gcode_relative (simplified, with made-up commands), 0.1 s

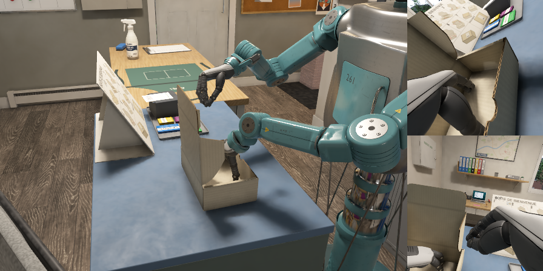R 542 -147 1048, 32 54 -77, 95 -19 27, 0, tips 15 43 124, 22 50 125, 4 49 124. L 550 -15 865, 3 -1 -100, -77 64 -3, 96, tips 15 10 122, 21 -106 124, 4 -105 125. Base. Camera 808 801 1430, -23 -86 -45, -97 26 0

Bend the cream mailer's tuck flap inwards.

T1 G91 G1 X-1.1 Y0.6 Z13.2 A-3.5 B1.2 C0.7 S0.0
T1 M100 (thumb) -1.1 -8.7 3.5
T1 M100 (index) 1.3 6.3 2.7
T1 M100 (middle) 0.1 3.4 1.6
T2 G91 G1 X0.0 Y0.0 Z0.0 A0.0 B0.0 C0.0 S85.5
